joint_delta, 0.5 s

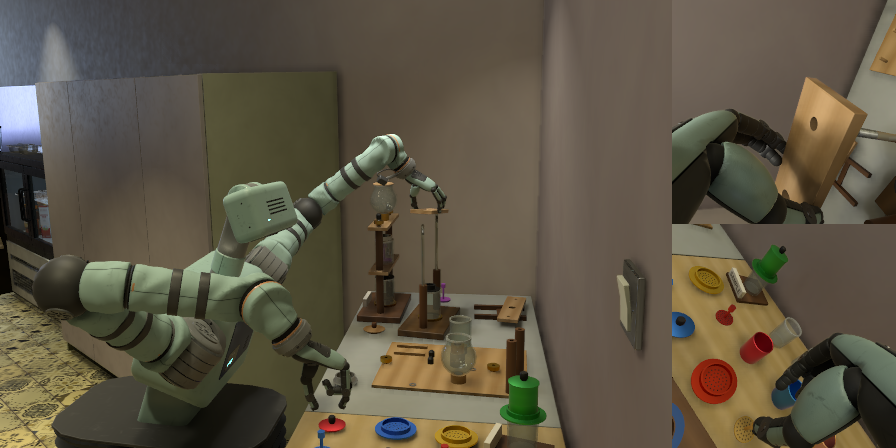R joints 70 143 -42 134 139 -49 20, 419 -342 199, -1 2 -100, 97 26 0, 19, tips 13 18 104, 13 61 105, 5 37 62. L joints 155 110 -99 81 120 -104 14, 511 570 349, 7 37 -93, -99 17 -1, 51, tips 13 -7 105, 18 -72 105, 4 -70 105. Torso joints 92. Base. Camera 650 -1363 697, -20 96 -20, 98 20 -3

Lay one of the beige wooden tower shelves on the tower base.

Rt500500500i500500500m500500500 L491524510582415524501485t502473496i499519498m500506499 B500500500
